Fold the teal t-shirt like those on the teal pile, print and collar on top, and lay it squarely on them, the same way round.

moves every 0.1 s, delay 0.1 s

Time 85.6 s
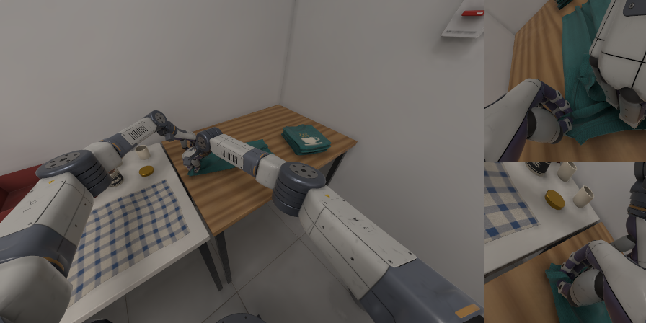C543 R449627377500600505412498547001t516543622i521559625m504559625r487555622l472557609e532574310 L439627409502600501419502441000t516455622i522441625m504441624r488444622l472442609e406572316 E506542

R502472500 L502472501501500499500
R503468501 L503469501
R504464501500499500500e508474505 L504466502501500499500
R505462501 L505462502501500499500
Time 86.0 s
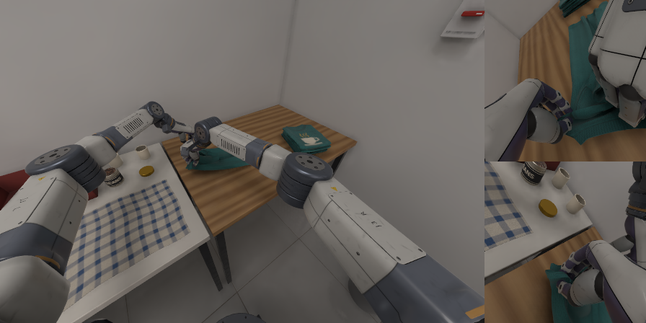C543 R450617378500600506412498547001t516543622i521559625m504559625r487555621l472557609e534569312 L440617409502600502419503441000t516455622i522441625m504441624r488445622l472442609e405567316 E506542

R507460502500499501500 L506461502502500498500
R508460502 L507460503502500498500
R509460503e505489502 L508461503502500498500e503480502
R510462503500499501500e508473501 L510462503502500499500e502485501
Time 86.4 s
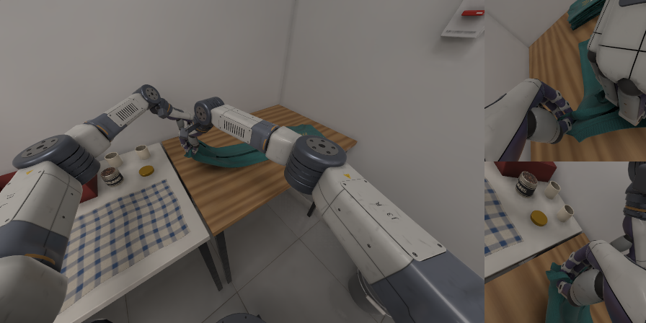C543 R453601378499600506411497546001t516543622i521559625m504559625r487555621l472557609e538559314 L442602410505600504419506441000t516455622i522441625m504441624r488445622l472442609e405561317 E506542

R512465504e511471500 L511465503502500499500e506483502
R514466505500500501500e509475501 L513467504502500498500
R509477502e505489500 L509476504502500498500
R505489502499500501500 L504489502
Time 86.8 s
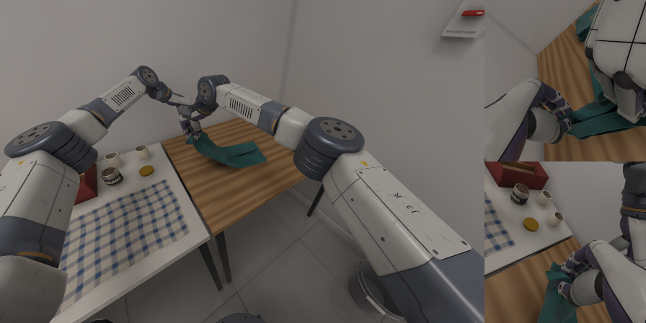C543 R457587380498600506411496545001t516543622i521559625m504559625r487555621l472557609e541550314 L447587412507600507420510441000t516455622i522441625m504441624r488445622l472442609e407554318 E506542

hold
hold
hold
hold
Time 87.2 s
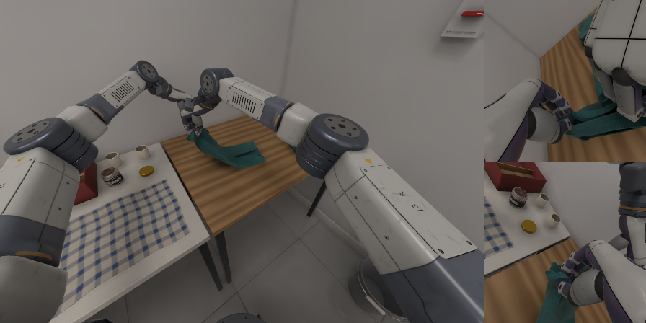C543 R458584380497600505411495545001t516543622i521559625m504559625r487555621l472557609e542549314 L448585412508599508420511441000t516454622i522441625m504441624r488445622l472442609e407553318 E506542

hold
hold
R500501500
hold
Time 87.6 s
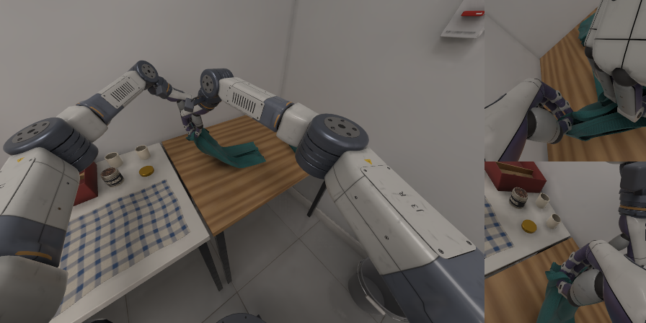C543 R458584380497600505411495545001t516543622i521559625m504559625r487555621l472557609e542549314 L448585412508599508420511441000t516454622i522441625m504441624r488445622l472442609e407553318 E506542

hold
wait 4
R507502502 L507501501501500500500
R513504504500500501500 L514502503502499499500
R520506506500501501500 L521505505503499498500
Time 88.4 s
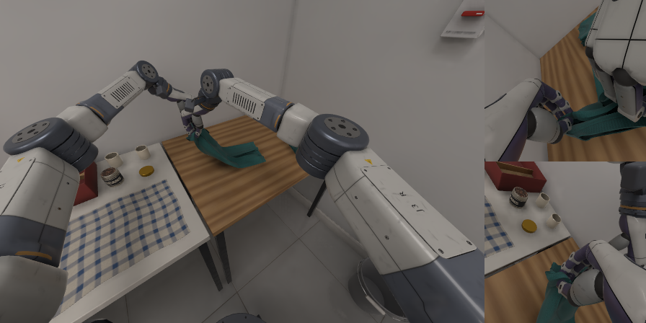C543 R459585380497600505411495545001t516543622i521559625m504559625r487555621l472557609e542549314 L448585412508599509420511441000t516454622i522441625m504441624r488445622l472442609e407553318 E506542

R523507507499501501500 L524507506504498498500
R525507507499501501500 L525508506505498498500
R527508506499501502500e525502503 L526507506505498498500
R528507507499501502500 L528507506505498498500
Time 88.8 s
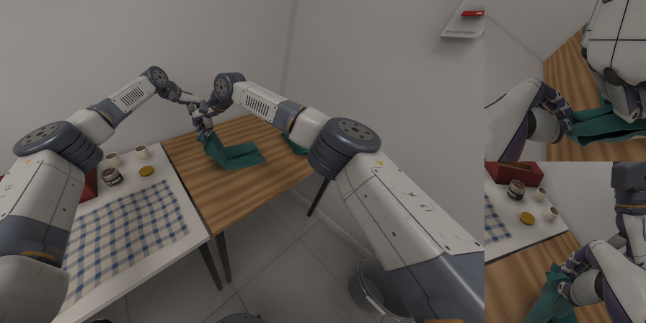C543 R467587383496600504412494547001t516543622i521559625m504559625r487555621l472557609e550552316 L457587414510599514422516440000t516454622i522441625m504441624r488445622l472442609e408556319 E506542

R530506507498501501500 L529507506505497498500
R530506508498501501500 L531506507506497498500e507501504
R530507508499501501500 L530507507506497498500
R529508508499501502500 L530508507506497498500
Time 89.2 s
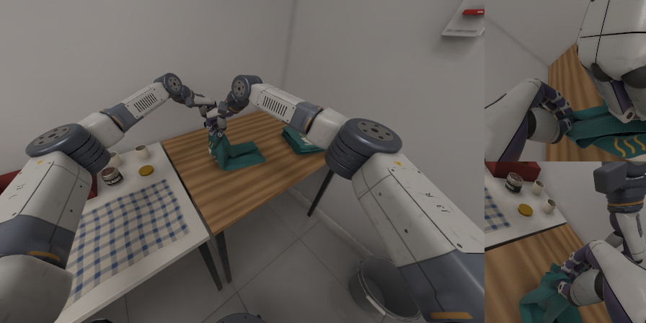C543 R479589386494600503412493548001t516543622i521559625m504559625r487555621l472557609e560553316 L469589417512597521424523439000t516454622i522441625m504441624r488445622l472442609e411558320 E506542

R530511507 L530511507505497498500
R530514508499501501500 L530514507505497498500
R530516508499501501500 L530517507505497498500
R529520507498501502500 L530520507506497498500
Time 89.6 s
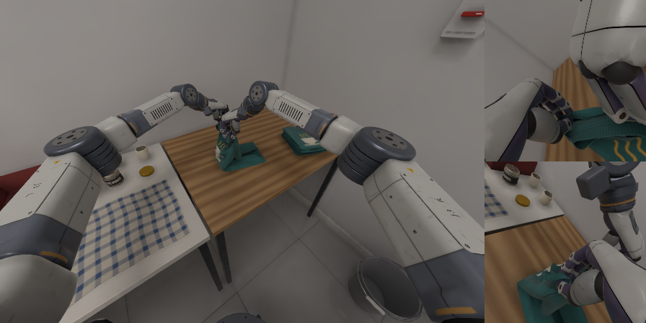C543 R491594389492600502413492549001t516543622i521559625m504559625r487555621l472557609e568557316 L481594421513595529427529438000t515454622i522441625m504441624r488445622l472442609e416560322 E506542

R529522507 L529523507506497499500
R529526507499501501500 L528526506505497499500l500501500e518508505
R527527507499501501500e513514496 L527526506505497498500
R525528508499501501500e509512497 L525528506505498498500
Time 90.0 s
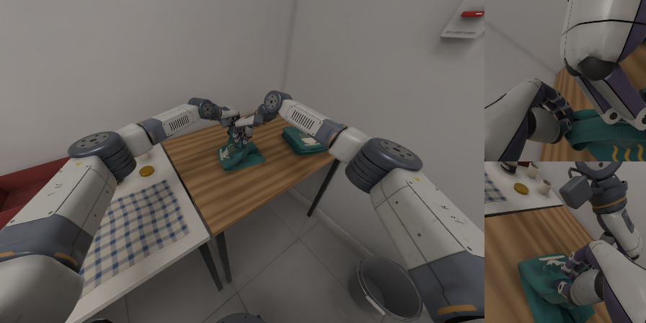C543 R502603392490599500414491550001t516543622i521559625m504559625r487555621l472557609e574563314 L492602424514592536431535437000t515454621i522441625m504441624r488445622l472443609e423564324 E506542

R522527508500501501500 L523528507505498499500
R519526507500501501500 L520526507504498499500
R518523506499501501500 L519523507503498499500
R515519506 L516520506503498499500
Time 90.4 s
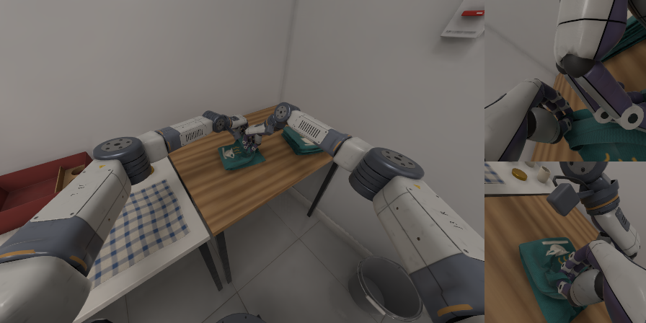C543 R511613395488599499415490551001t516543622i521559625m504559625r487555621l472557609e578568313 L502613426514590542433540437000t515454621i522441625m504441624r488445622l472443609e432569325 E506542

R512516505 L512516504503498499500
R507510503 L507510502
hold
hold
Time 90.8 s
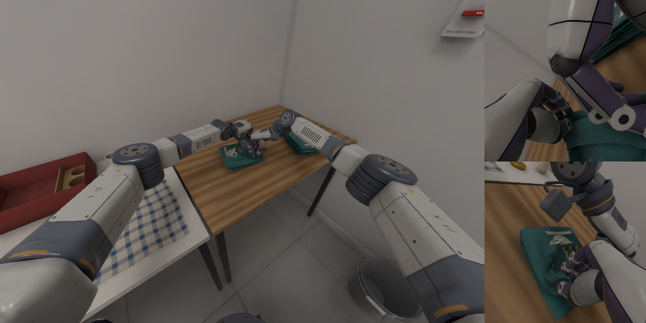C543 R516620396488599499415490552001t516543622i521559625m504559625r487555621l472557609e577572313 L507619428515588545435543437000t515454621i522441625m504441624r488445622l472443609e438573326 E506542

hold
hold
R504503501500501501500 L503503502
R507506502 L507506504501499500500
R510507502 L510507504502499500500
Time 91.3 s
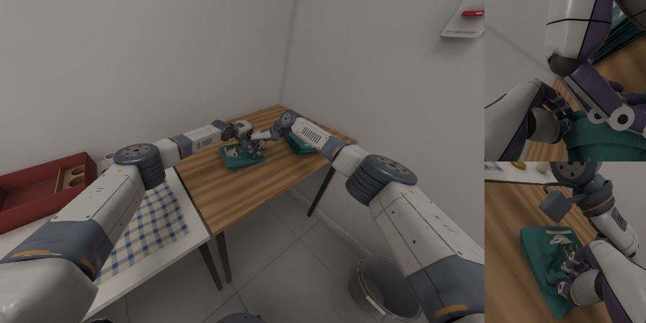C543 R517620397488599499415490552001t516543622i521559625m504559625r487555621l472557609e577572313 L507620429515588545435543437000t515454621i522441625m504441624r488445622l472443609e439574326 E506542

R510506502 L509506505502499500500
R509505502 L507506505502499500500
R507504502 L506505504
R505502501 L504503502501499499500
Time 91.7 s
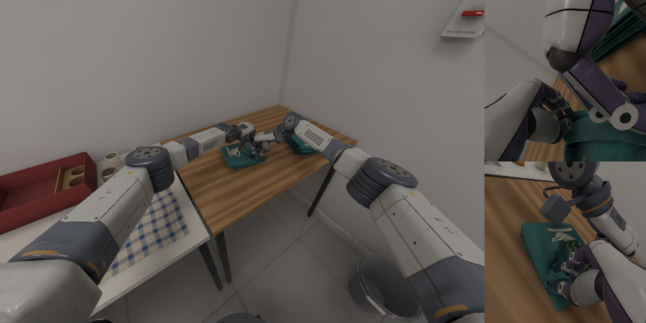C543 R520623397487599499416490553001t516543622i521559625m504559625r487555621l472557609e578574312 L511622431514587548436545437000t515454621i522441625m504441624r488445622l472443609e445576326 E506542

R502501500
R500501500499500500500
hold
R500500500
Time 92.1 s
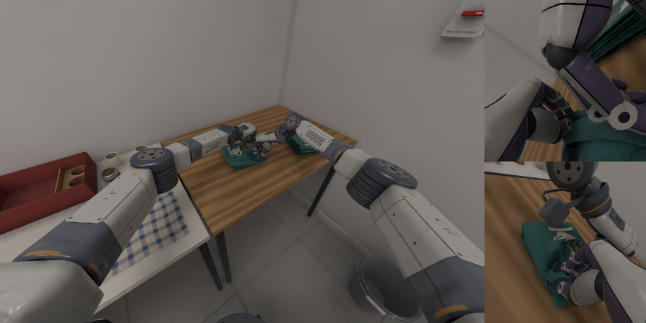C543 R521623398487599498416490553001t516543622i521559625m504559625r487555621l472557609e578574312 L512623431514586548437546437000t515454621i522441625m504441624r488445622l472443609e446576325 E506542

hold
R499499499 L499499500
R495499498 L495499499499501501500
R492499497 L492499498498501501500
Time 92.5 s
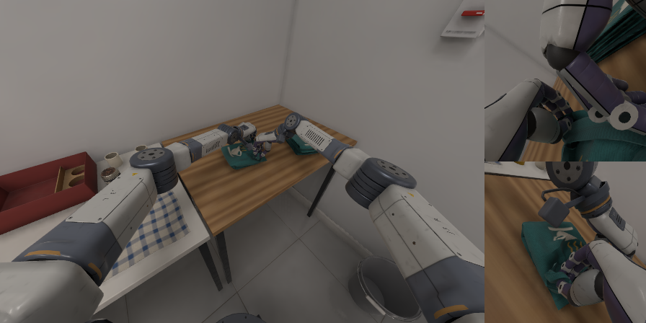C543 R521623398487599498416490553001t516543622i521559625m504559625r487555621l472557609e578574312 L512623431514586548437546437000t515454621i522441625m504441624r488445622l472443609e446576325 E506542

R490499497501500500500 L490499496
R490499496 L490498496498501500500
R491500496 L490499496
R492501497 L492500497498501500500
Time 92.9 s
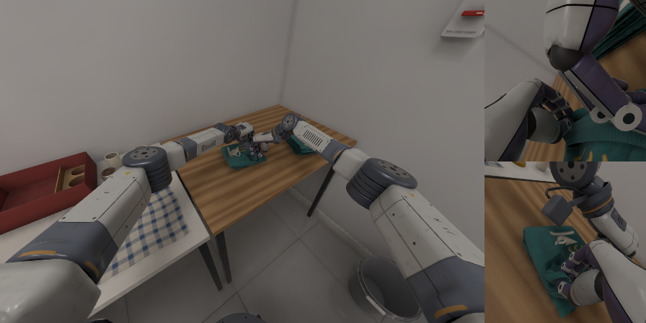C543 R518623396487599499416490553001t516543622i521559625m504559625r487555621l472557609e578574312 L508623430514587546436544437000t515454621i522441625m504441624r488445622l472443609e442575325 E506542

R494502498500500499500 L494502498499501501500
R496502499 L497502499
hold
L499500500
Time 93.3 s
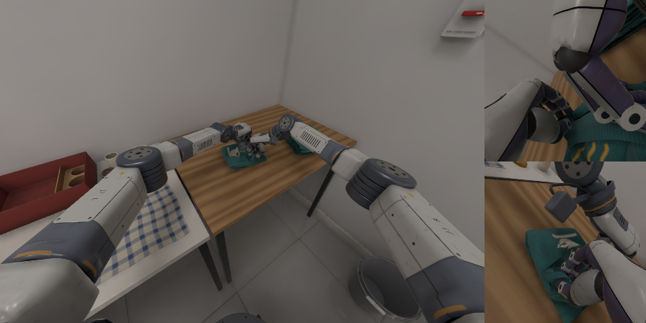C543 R515623395488599499415490553001t516543622i521559625m504559625r487555621l472557609e578574312 L506623429514588545435542437000t515454621i522441625m504441624r488445622l472443609e439575325 E506542

hold
hold
R504500501 L504500501
R508500502500500501500 L508500503501499499500
R510500503 L511501504502499499500
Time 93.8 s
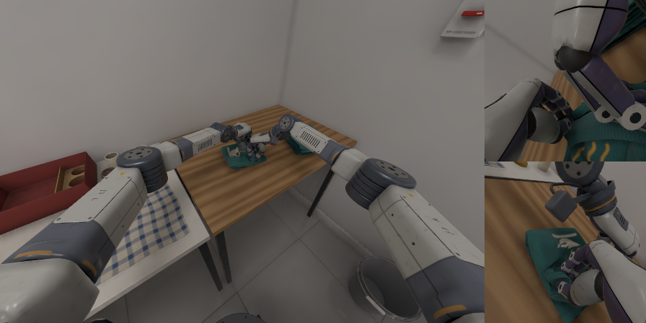C543 R516623396488599499415490552001t516543622i521559625m504559625r487555621l472557609e578574312 L507623429514588545435543437000t515454621i522441625m504441624r488445622l472443609e439576325 E506542

R510501504499500501500 L510501504
R507500503 L507500503501499500500t501493497
R505500501 L504500503501499500500t501494498i499508498
R504500500t500505498i500494498m500498499r500501500l500501500 L504500502t501498499i499506498m500501500r500498500l500498500
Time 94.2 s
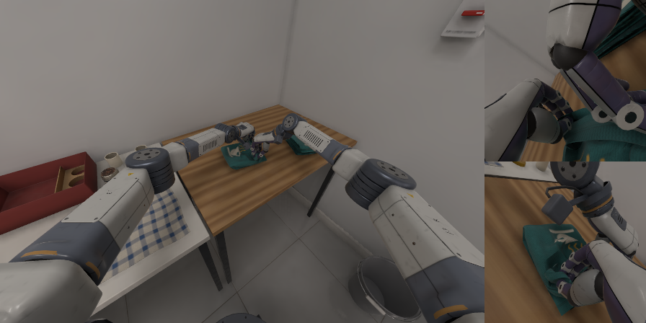C543 R519623397487599498415490552001t516543622i521559625m504559625r487555621l472557609e578575312 L510623430514587547436544437000t515454621i522441625m504441624r488445622l472443609e444576325 E506542

R505500500t500495501i500500499m500502500r500506500l500506500 L504500503501500500500t500508502i499500500m500497501r500494500l500493500
R506500501500501500500t499488502i500504500m500504500r500509500l500507500 L505500503502499499500t500515503i499496500m500495501r500491500l499491500
R507500501500501501500t499486502i500506501m500506500r500509500l500509500 L505500503t500516503i500494501m500495501r500492500l500493500
R507500501501501501500t499487501i500508501m500506500r500507500l500507500 L505500504502499498500t500515501i500492500m500494500r500493500l500493500
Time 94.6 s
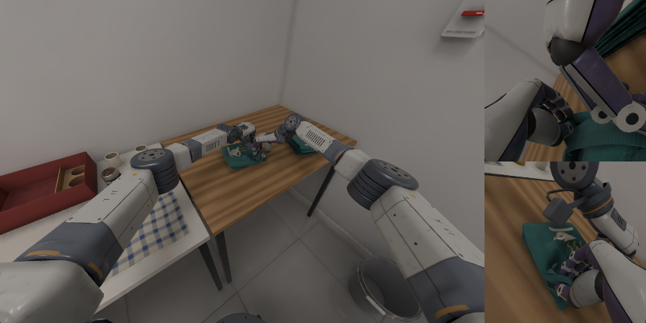C543 R521623397487599498416490553011t515536623i521561625m504562625r487562621l472563610e579575312 L512623432514586549437546437011t515464624i521439625m504438625r488438621l472436609e447577325 E506542

R508500500501501502500m500505501r500505500l500506500 L506500504503498497500t500507500i500495500m500496500l501496500
R509500501501502502500t500495500i500504500m500504500r500504500l500505500e510499497 L507501504504498496500t500505500i500495500m500495500r500495500l501495500
R510499502502502502500 L508500505504498496500t500502500m500497500l500497500
R511498503502502503500 L509500505504497496500
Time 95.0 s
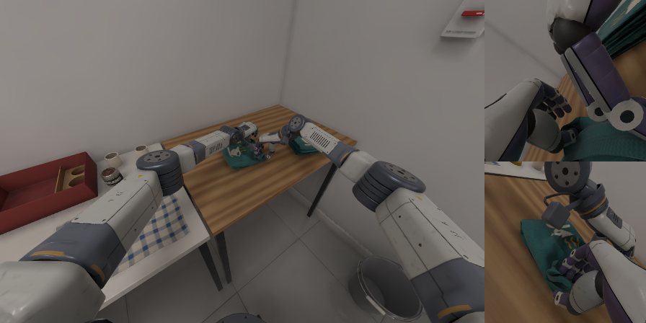C543 R525623397484599500417487554028t515525624i521568625m504568625r487568621l472571610e582575311 L514623433517583552440551438027t515474624i521432625m504432625r488432621l473430609e450578325 E506542

R511498502502502503500 L510498505505497496500
R512496502502502503500 L511496504506497495500
R510494502502502503500e510500496 L510494504505497495500e512509496
R509490502501502502500e510500497 L508491503504498496500e507513496
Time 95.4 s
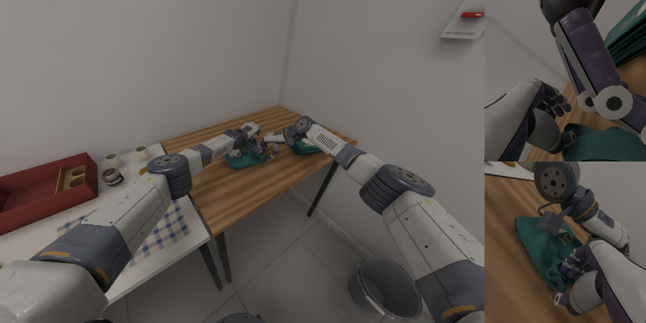C543 R529623398480598503419482556029t515525624i521569625m504569625r487569621l472572610e586577309 L518623435520579558446559439030t515475624i521431626m504431625r488430621l472429609e455581324 E506542

R508488501501502502500e510500498 L505489504503498498500e503514497
R504479501501501501500 L503478505e500501500
R502476498 L499477502e494496502
R499473495499499499500 L496472502500500500500e488488505
